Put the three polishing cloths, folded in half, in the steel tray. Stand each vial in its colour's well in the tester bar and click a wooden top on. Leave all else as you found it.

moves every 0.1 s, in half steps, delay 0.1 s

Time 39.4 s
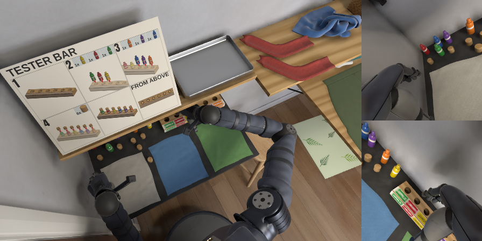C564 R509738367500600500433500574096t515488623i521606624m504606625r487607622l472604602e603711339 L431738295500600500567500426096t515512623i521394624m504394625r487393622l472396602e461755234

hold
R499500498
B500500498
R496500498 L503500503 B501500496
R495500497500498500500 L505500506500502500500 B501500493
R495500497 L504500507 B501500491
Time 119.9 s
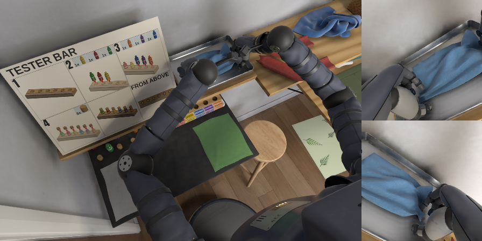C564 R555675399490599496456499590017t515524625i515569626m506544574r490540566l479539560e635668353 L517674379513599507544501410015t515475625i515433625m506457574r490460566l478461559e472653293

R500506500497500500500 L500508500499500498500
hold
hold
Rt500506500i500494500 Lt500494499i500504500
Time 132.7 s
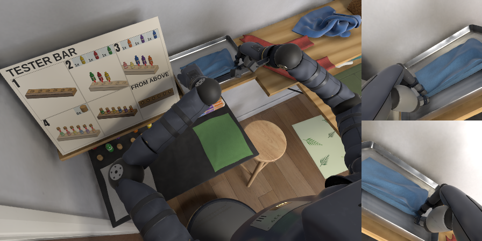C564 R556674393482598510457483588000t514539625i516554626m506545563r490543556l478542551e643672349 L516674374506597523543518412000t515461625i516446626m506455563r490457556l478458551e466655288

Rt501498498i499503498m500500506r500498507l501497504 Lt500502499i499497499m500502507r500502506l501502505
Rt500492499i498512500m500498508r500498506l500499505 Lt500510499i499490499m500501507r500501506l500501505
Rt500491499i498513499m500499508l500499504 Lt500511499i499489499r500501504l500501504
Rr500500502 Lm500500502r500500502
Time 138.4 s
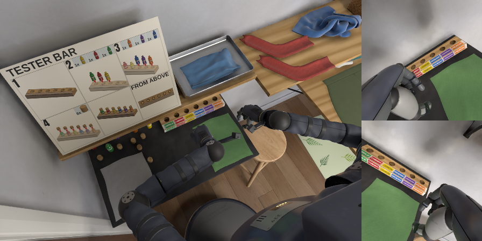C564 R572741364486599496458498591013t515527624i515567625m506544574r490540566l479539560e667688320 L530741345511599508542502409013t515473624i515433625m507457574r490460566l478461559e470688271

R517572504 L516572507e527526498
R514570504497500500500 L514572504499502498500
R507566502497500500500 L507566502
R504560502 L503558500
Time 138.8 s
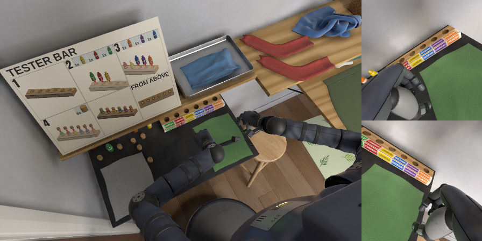C564 R575757365487599494459500591013t515527624i515567625m506544574r490540566l479539560e665692317 L533757347513599506541500409013t515473624i515433625m507457574r490460566l478461559e476693270

R503546500 L502546499
R502532499 L500532500
R499516498 L500516500
hold
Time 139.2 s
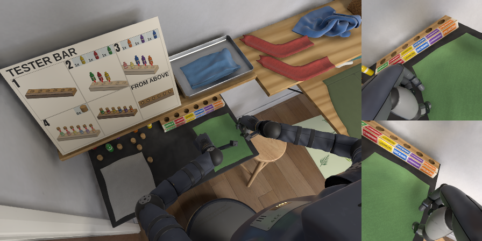C564 R576766365487599494459500591013t515527624i515567625m506544574r490540566l479539560e663694315 L533765347513599506541500409013t515473624i515433625m507457574r490460566l478461559e478696269

L500500500
hold
R501500502
R501502502 L500502500
R500504500 L500504500
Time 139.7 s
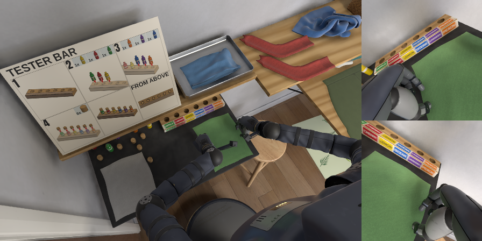C564 R576766365487599494459500591013t515527624i515567625m506544574r490540566l479539560e663695315 L533766347513599506541500409013t515473624i515433625m507457574r490460566l478461559e479696269

R499506498 L502506499
R499508498 L502508499e501498504
R500510500e497500503 L500510500
R500510500e497500503 L498508501
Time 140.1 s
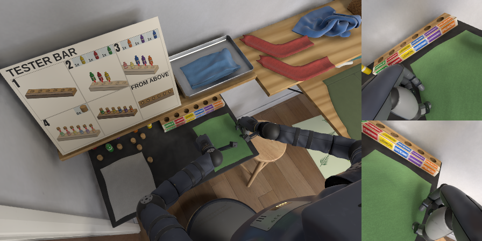C564 R576768365487599494459500591013t515527624i515567625m506544574r490540566l479539560e662695315 L533768347513599506541500409013t515473624i515433625m507457574r490460566l478461559e479696270

R500506500e498500501 L500508500
R500506500
L499506498
hold
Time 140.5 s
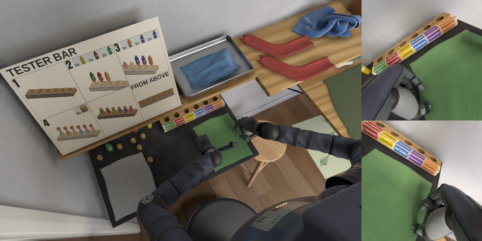C564 R575769366487599494459500591014t515526624i515566625m506544574r490540566l479539560e662695315 L533768347513599506541500409013t515473624i515433625m507457574r490460566l478461559e479696270

Lt501501501
Ri499501500
Rt500504500i500497500 Lt501497500i500503500
Rt500505500i500496500 Lt500495500i500504500
Ri500496500 Li500504500
Rt500506500i500495500 Lt500495500i500505500
Rt500501500i500495500 Lt501494499i501504500
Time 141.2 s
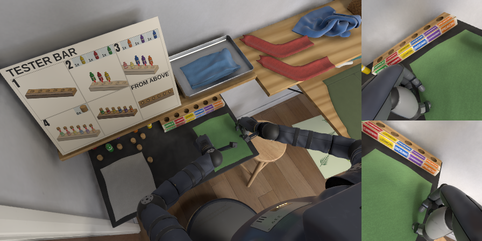C564 R576768365487599494459500591011t515527625i515564626m506544574r490540566l479539560e662695315 L534768346513599506541500409010t514471625i515437625m507457574r490460566l478461559e479696270

Ri500494500 Lt501498499i501505500
Ri501494500 Li501505500
Ri501494500 Li500505500
Ri501493499 Lt500499500i500506500
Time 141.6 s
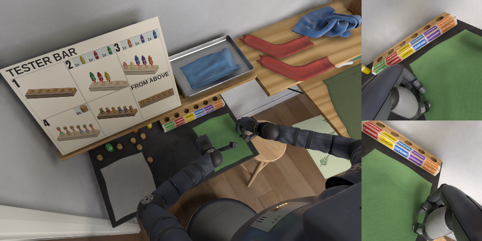C564 R575768366487599494459500591009t515526625i516558626m506544574r490540566l479539560e662695316 L534768346513599506541500409008t515472624i516441626m507457574r490460566l478461559e479696270

Ri501492499 Lt500499500i500506500
Ri501493498 Li501507499
Ri501495499 Li501508498
Lt500496499i501506498
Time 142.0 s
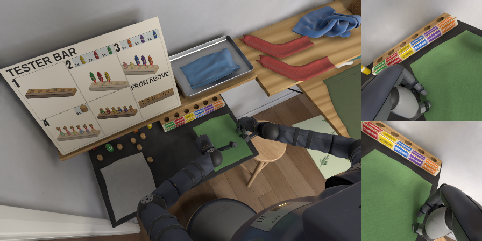C564 R575768366487599494459500591005t515526625i517549625m506544574r490540566l479539560e662695316 L533768347513599506541501409004t515471624i516447626m507457574r490460566l478461559e479696270

Lt501491498i502508497m500500498r500500499l501499499
Rt500507499 Lt501486497i502511496m500500497r500500497l501499497
Rt501514497i501493497m500500498r500500498l500501498 Lt502486496i502510496m500500497
Rt500506500i500499500m500500501r500499500l500501500 Lt500503501i499498501m500500502r500500502l500500502
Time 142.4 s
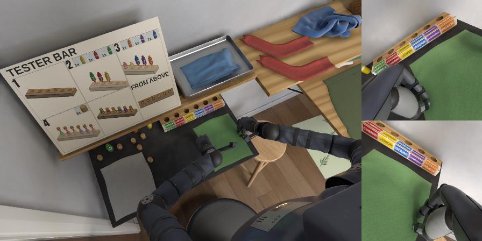C564 R575768365487599494459500591004t515527625i517548625m506544574r490540566l479539560e662695316 L534769346513599506541500409000t515467624i518455623m507457572r490460564l479460558e479697269

Rt501508499i501497499m500500499r500500499 Lt500494499i499500500m500500502r500500502l500501502
Rt501511497i501493497m500500498r500500498l500500498 Lt501488497i500505497m500500499r500499499l500500499
Rt501517495i502487494m500500497r500500497 Lt501483495i502511495m500500497r500500497
Rm500500497r500500497 Lm500500497r500500497l501500497
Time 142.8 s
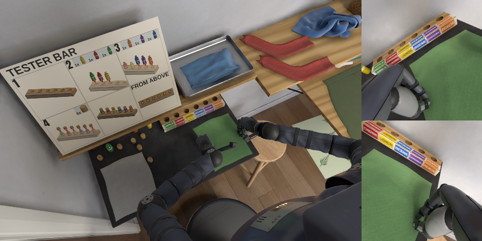C564 R576769365487599494459500591000t515532625i518543623m506544572r490540564l479540558e662695315 L534768346513599506541500409000t515466624i518456623m507457572r490459564l479461558e479697269

Rm500500497r500500497l501501498 Lm500500497r500500497l501499498
Rm500500497r500500497l501501498 Lt502484495m500500497r500500497l501499498
Rm500500497r500500497l501501498 Lm500500497r500500497l500500498
Rm500500497r500500497l500500498 Li502511495m500500497r500500497l500500498
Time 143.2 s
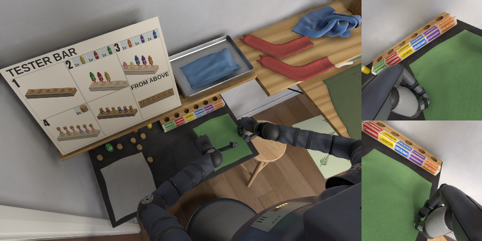C564 R576769365487599494459500591000t515532625i519541622m506544569r490540561l479541555e662695315 L534768346513599506541500409000t515465624i518456623m507457568r490460561l479460555e479697269

Rm500500497l500500498 Lm500500497l500500498
Rm500500497r500501498l500500498 Lm500500497r500499498l500499498
Rl500501498 Lm500499498
Rm500501498 Lm500499498r499499499l500499499
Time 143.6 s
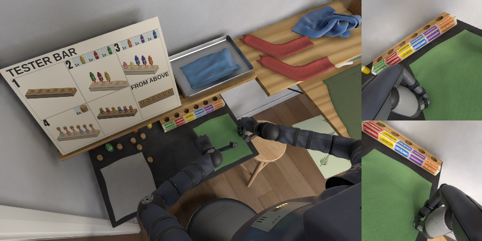C564 R575769365487599494459500591000t515532625i519542622m506544565r491540558l479541553e662695315 L534768346513599506541500409000t515465624i518456623m507457565r490459558l479460552e479697269

Rr499501499l500501499 Lm500499499r499499499l500499499
Rm500501499r499501499
Rr499501499 Lr500498499
R500502503r500502499 L495502504
R500498503 L495498504
R500494503t502515495 L497494503t502484495
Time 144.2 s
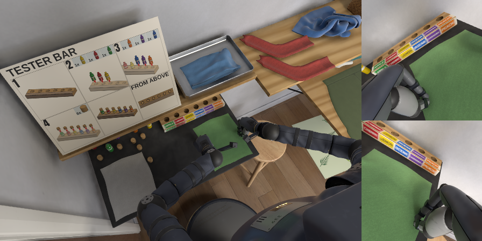C564 R575768365487599494459500591000t514533624i519542622m506545563r490543556l478542551e662695315 L533768347513599506541500409000t514465624i518456623m507455563r490457556l478458551e479696269

R500488500 L500488500
R500484497 L500484497
R502486499 L500484500
R500486500 L501486502
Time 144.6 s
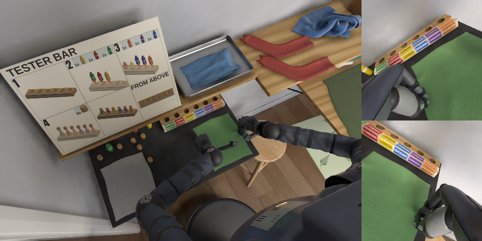C564 R575766365487599494459500591000t514534624i519543623m506545563r490543556l478542551e663694316 L533766346513599506541500409000t514465624i518456623m507455563r490457556l478458551e478696269

R498488501t502511497i500497499m500501499r500500499l500500499 L500488500t502488497i500504498m500499499r500499499l500500499
R500490500t501503499i499504501m500500499 L500490500t501495499i499497501r500500499
R499492498i500504501m500499502r500499502l501499501 L500492500t501496499i500497501m500500502r500501502l501501502
Rt501502499m500499504r500499503l501499503 Lm500501504r500502503l501501503
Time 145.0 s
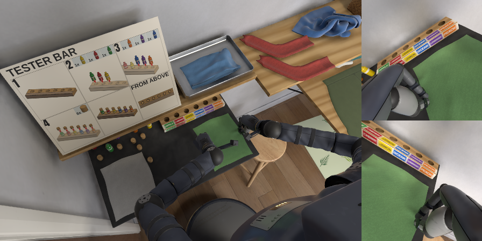C564 R575763365487599494459500591000t514535624i518547624m506545562r490543556l478542551e664693316 L533763347513599506541500409000t514465624i518454624m507455563r490457556l478458551e478695270

R500500500m500499504r500499504l501499503 Lm500501504r500501504l501501503
Rt501504499i500498499m500500503r500499503l500499503 Lm500501503l500501502
Rt501509497i501492497r500500501l500500501
Rt502511496i502490496m500500499r500500499 Li500498500l500500501
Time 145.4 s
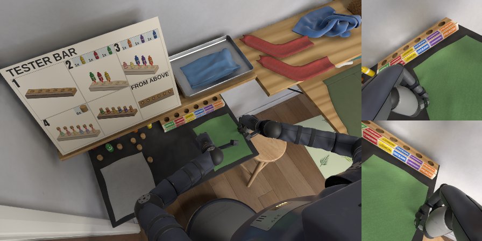C564 R575763365487599494459500591000t514536623i518547624m506544567r490541560l478540554e664693316 L533763347513599506541500409000t514465624i518454624m507456567r490458559l479460554e477695270

Rt501504498i500499499m500500501r500500501l501500500 Lt501501500i499492502m500500502r500501502l501500502
R500502500t501492501i498513502m500499505r500499504l500500502 L500504500t501510500i498480503m500500505r500502503l500500502
R500506500t500484501i496525502m500499507l501498504 L500506497t500515500i498478501m500500506r500502504
R499506498t500484501i497525501m500500506r500500503 L500506497t500514500i498476501m500500505l500500502
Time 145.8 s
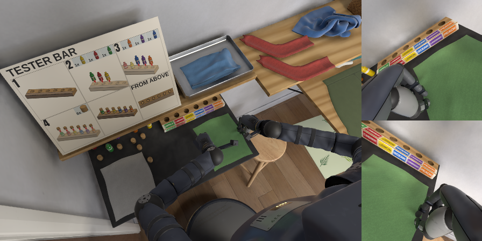C564 R576764366487599494459500591000t515533623i518553625m506543570r490541562l478540555e664693316 L533764347513599506541500409005t515470624i517443627m507456571r490460562l478460556e478695270

R500506497i497515500r500500502l500499503 L500504497t500507500i499485498r500500502
R500506497r500500502l500500502 L500504497i499493499r500500502l500500502
R499504498t500500501i499501500 L500506497
R500504500r500499501 Ll500500501
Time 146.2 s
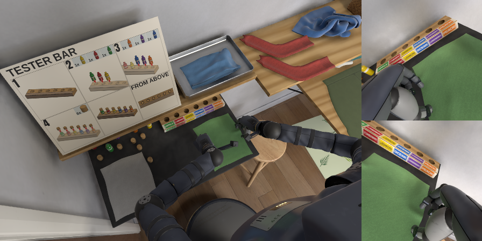C564 R575765365487599494459500591024t515520624i515573625m506544574r490541565l479539559e664694316 L533765346513599506541500409024t515480624i515425626m507456574r490460565l478460558e478696269

R500506500 L502504499i500501500
L502506499t500499500l501501501
R500504500
L499502498
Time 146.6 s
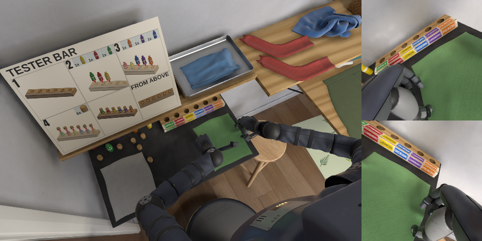C564 R575766365487599494459500591023t515521625i515573625m506544574r490540566l479539559e663694316 L534766346513599506541500409023t515480624i515426626m507456574r490460566l479461559e478696269

hold
hold
L500500500
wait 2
R500502500 L500502500
R500504500 L500504500
R500508500 L500508500
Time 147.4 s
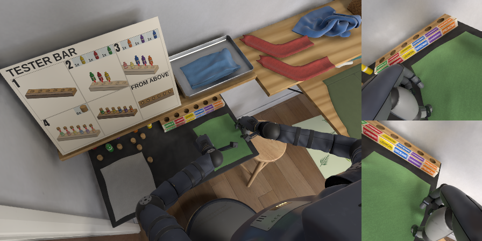C564 R575766365487599494459500591023t515521625i515573625m506544574r490540566l479539559e663694315 L533766346513599506541500409023t515479624i515426626m507456574r490460566l479461559e478696269

R500510500 L500510500
R499510498 L502510499
R500508500 L502508499
R500506500 L500506500
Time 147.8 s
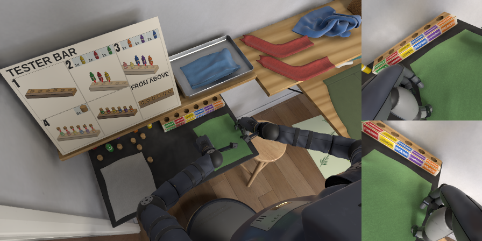C564 R575768365487599494459500591022t515521625i515573625m506544574r490540566l479539559e662695315 L534768346513599506541500409023t515479624i515426626m507456574r490460566l479461559e479697268

R502506499 L500506500i500501500
hold
R500508500
Rt500499500 Lt501500500i500501499
Ri500499500
Rt501505500i500496500 Lt501496500i500506500
Ri500495500 Li500504500
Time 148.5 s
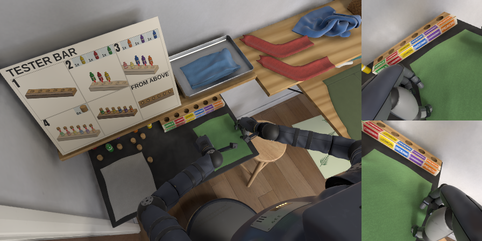C564 R575769365487599494459500591022t515521624i515573625m506544574r490540566l479539559e662695315 L534768346513599506541500409022t514479624i515427625m507456574r490460566l479461559e479697268

Rt500506500i500495500 Lt501496500i500504500
Rt500502500i500494500 Lt501495500i500506500
Rt500502500i500496500
Rt502517496i502484496m500500498r500501499l500500499 Lt501495500i500505500
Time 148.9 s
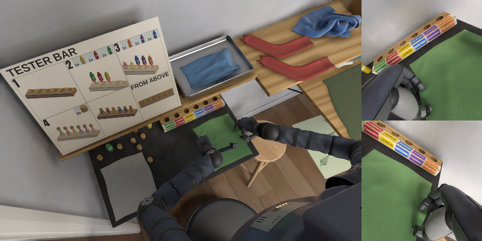C564 R575768365487599494459500591020t515522625i515570626m506544574r490540566l479539559e662695315 L534768346513599506541500409019t514478625i515431626m507456574r490460566l479461559e479697268

Rt503533489i504471489m500500497r500500497l500500497 Lt501496500i500503500
Rt505542483i506466483m500500497l501500497 L497508500t502483496i502516495m500500498r500499499l500500499
Rt503527488i504481490m500500497r500500497 Lt504470490i505528489m500500497r500500497l500500497
Rt502518493i502488495m500500497r500500497l501501498 Lt504467488i505528488m500500497
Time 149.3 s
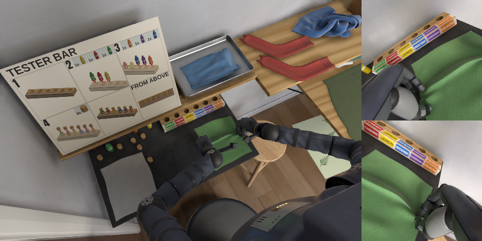C564 R575769365487599494459500591000t516538621i517552621m506544571r491540563l479539557e662696315 L534768345513599506541500409007t515472624i516442623m507456573r490460565l479461559e479697268

Rt501513496i501492498m500500497l501500498 Lt502483494i502512495m500500497r500500497l501499497
Rt501508498i501496500m500500497r500500497l500500498 Lt501488496i500507497m500500497r500500497
Rt500506499i500498500m500500497l500500498 Lt500492498i499504499m500500497r500500497l501499498
Rt500504500i500500501m500500497r499501497l500500498 Lt500496499i499501500m500500497r500500497l500500498
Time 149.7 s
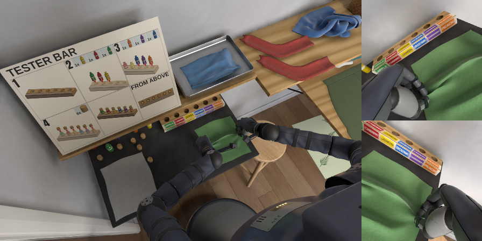C564 R575769365487599494459500591000t516538622i517552622m506544568r491540560l479539555e662696315 L533769345513599506541500409000t516463622i519448622m507456570r490460562l479460555e479697268

Rt499502500i499502501m500500497l500501498 Lt500498500i499500501m500500497r500500497l500500498
R501504502t499501500i499503501r499502499l500501499 Lt500500501i499499502m500500497r500499498l500500498
Rt499500500i499503501m500500501r500501501l500501501 Lt500501501i499498502m500499498l500499499
Rt499499501i499504502m500500503r500501502l500500502 Lm499500500r499498500l500499501
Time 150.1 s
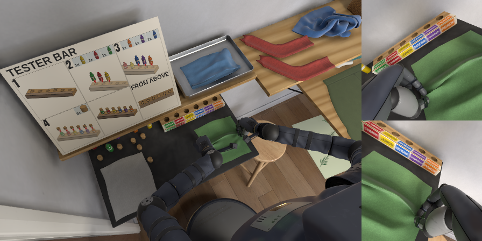C564 R575769365487599494459500591000t516538623i517553623m506544564r490541557l479540552e662696315 L534769346513599506541500409000t515463623i517446624m507456565r491460558l479460553e479697268

Rt499498501m500500504r500500503l500500503 Lm500500502r499499502l500500502
Rm500500504r500499503l501499503 Lt500502501m500501504r500500503l500501503
Rt499499500r500499503 Li500498501r500500503
Rt499503499i500497499m500500502 Lt500498500i500502500m500500503r500500502
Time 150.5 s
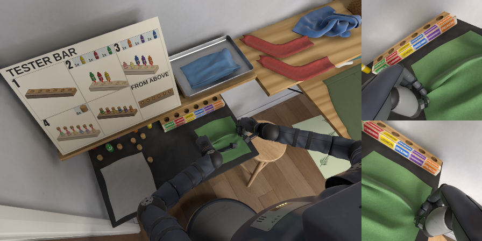C564 R575769365487599494459500591000t516538624i516555625m507544569r490541561l479540556e662696315 L534769346513599506541500409000t515463623i516446624m507456568r490459560l478460555e479697268

Rt500508498i501493498m500500499r500500499l500500499 Lt500493498i501507498m500499500r500499500
Rt500512496i502489496m500500497r500500497l500501498 Lt501489497i502511496m500500497r500499497l500499498
Lm500500497l501499498
Rt500511496i502490496m500500497r500501497l501501498 Lt501488496m500500497l501499498
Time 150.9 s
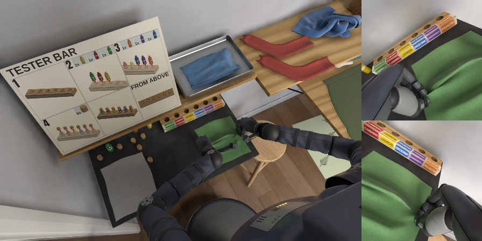C564 R575769365487599494459500591000t516539623i517553624m507544568r490541560l479540555e662696315 L534769346513599506541500409000t515463623i517447624m507456567r490458560l478459554e479697268

Rm500500497l500501498 Li502511496m500500497r500499497l500499498
Rm500500497r500501498l500501498
Rm500500497r500501498l500501498 Lm500499498l500499498
Rm500501498 Lm500499498
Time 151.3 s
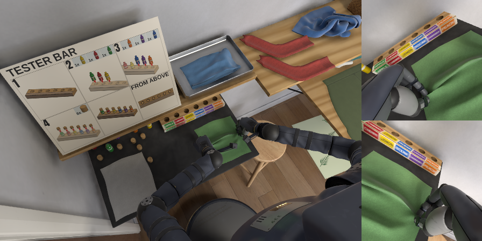C564 R575769365487599494459500591000t516539623i517553624m507544564r490542558l478541552e662696315 L533769346513599506541500409000t516463624i518447625m507456564r490457557l478458552e479697268

Rr499501499 Ll500500499
hold
R501504502 L500504500
R501500502 L500500500
R500496500 L500496503e497494505
R500490500 L500490503e495492507
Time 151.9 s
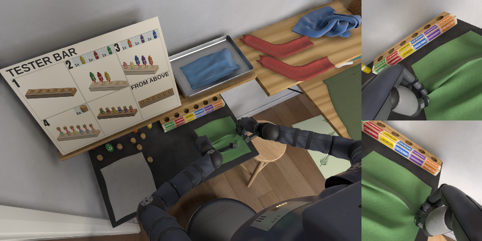C564 R575768365487599494459500591000t516541623i518550623m507545563r489543556l478542551e662696315 L533768346513599506541500409000t516463624i518448625m507455563r490457556l478458551e479697268

R500486500 L500486500e495494504
R500484500 L500484497
R500484500 L500484500
R500486500t500498502i499503502m500498511r501498510l501497508 L498486501
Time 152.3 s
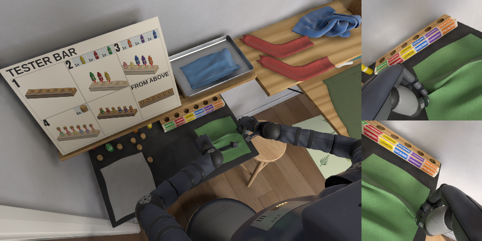C564 R575766365487599494459500591000t515542622i517551624m507545563r489543556l478542551e663695315 L534765346513599506541500409000t516463624i518448625m507455563r490457556l478458551e478696269

R500488500t500499502i499501502 L500488500
R500492500t500501501i499499501 L500492500
R500494500t501501500i500498500l500500502 L500496500
Rt501507498i501492498m500501500r500500499l500500499
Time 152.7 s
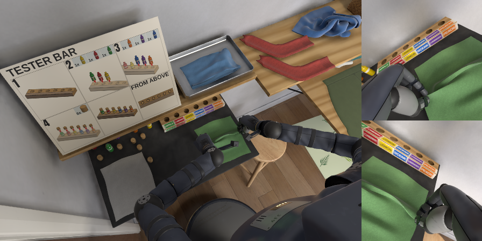C564 R576763365487599494459500591000t514540624i516553626m507543574r490541566l479539559e664693316 L534763346513599506541500409000t516463624i518448625m507455563r490457556l478458551e477695269

Rt502513496i502487495m500500497r500500497l500500497
Rt501511497i502489496l501500497
R500500500t501505499i501496499m500500497r499500497l501501497 Lt501488496
Rm500500497r499500497
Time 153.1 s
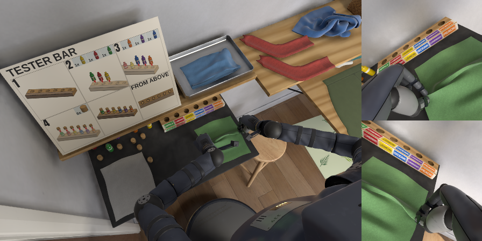C564 R576763365487599494459500591000t514541624i517552626m507543571r490541563l479539556e664693316 L534763346513599506541500409000t516463624i518448625m507455563r490457556l478458551e477695269

Rm500500497r500500497l500501498
Rt501504498m500500498r500501498 Li501511495
Rr500501500l499500500
Rm500500501l500500501
Rm500500501
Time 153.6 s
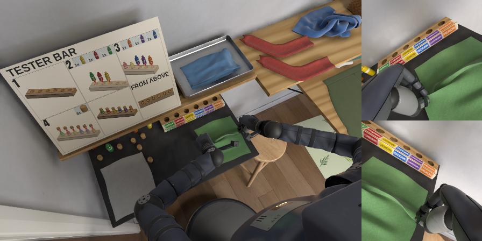C564 R576763365487599494459500591000t515540624i517551626m507543568r490541560l478540554e664693316 L534763346513599506541500409000t516463624i517448624m507455563r490457556l478458551e477695269

Ri501496499
hold
hold
Ri500497499
hold
hold
Rt500504498
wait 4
Ri501499499
hold
hold
Rt501504499
hold
Ri500501500
Rt500504498
hold
Ri500501500
Rt500505499
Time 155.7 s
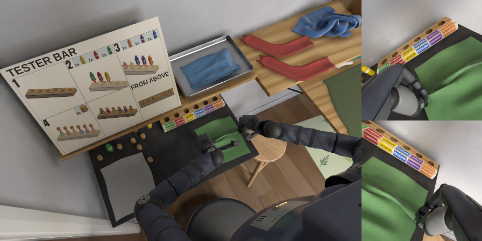C564 R576763365487599494459500591000t514539624i518549625m507543569r490542561l479540555e664693316 L534763346513599506541500409000t516463624i517448624m507455563r490457556l478458551e477695269

hold
hold
hold
Rt500504498
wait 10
Ri500502500
hold
hold
hold
Ri500502500
Ri500502500
Ri500502500
Ri500502500
Rt500504499i500502500
Rt500502499i500504500
R499502498t500494500i500511502m500500502r500500502l500500502
R499504498t500486500i499521502m500500505r500498503l500499504
R499506496t500485501i497523502m499500505r500498504
R499508496i497515499r500499503
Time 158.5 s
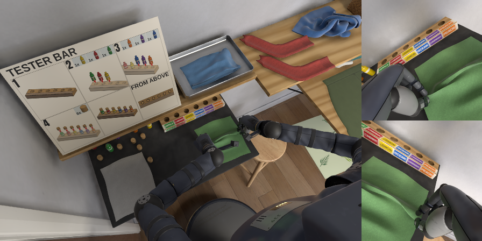C564 R575763365487599494459500591003t514533623i518558627m507543571r490541563l478540557e664694316 L534763346513599506541500409000t516463624i517448624m507455563r490457556l478458551e477695269

R497508497t500497500i498503498l501500501
R497506497
hold
R499502498t500501500
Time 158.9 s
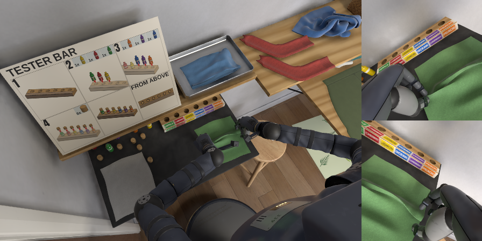C564 R575765364487599494459500591018t514524624i516570626m506543574r490540566l479539559e663695315 L534763346513599506541500409000t516463624i517448624m507455563r490457556l478458551e477695269

hold
hold
hold
R500502500
R500506500t500501500
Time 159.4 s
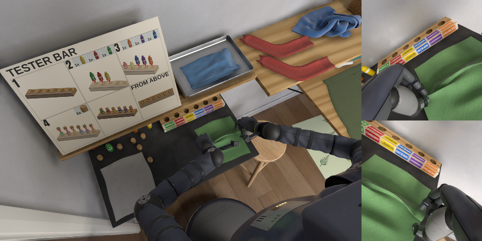C564 R575766364487599494459500591017t514524624i516570626m506543574r490540566l479539559e663695315 L534763346513599506541500409000t516463624i517448624m507455563r490457556l478458551e477695269

R502508499
R502510499
R500512500
R500512500
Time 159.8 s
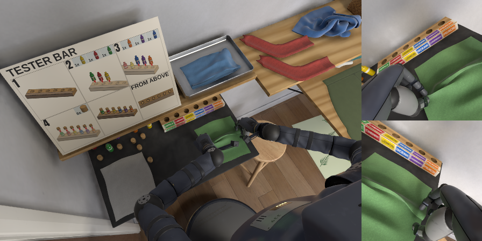C564 R575768364487599494459500591016t514525624i516570626m506543574r490540566l479539559e662696314 L534763346513599506541500409000t516463624i517448624m507455563r490457556l478458551e477695269

R500508500
R500504500i499499500
Rt501505500i500494499
Rt502513497i502486496m500500497r500500498l500500498
Rt502520494i503479493r500500497
